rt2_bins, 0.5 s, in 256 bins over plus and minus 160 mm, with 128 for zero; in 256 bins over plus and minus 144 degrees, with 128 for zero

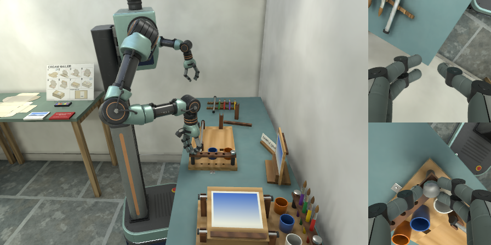R 228 -320 101, 0 0 -100, -52 85 0, 20, tips 0 -18 144, 12 19 147, -12 18 146. L 372 422 192, 15 3 -99, -97 -21 -15, 22, tips 0 20 146, 12 -19 147, -12 -19 146. Base. Camera 83 -1252 767, 11 87 -48, 99 -16 -6

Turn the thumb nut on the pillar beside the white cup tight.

0 129 129 129 128 128 181 216 128 127 128 128 128 127 128 128 128 128 128 128 128 128 128 211 128 128 128 128 128 128 128 128 128 128 128 128
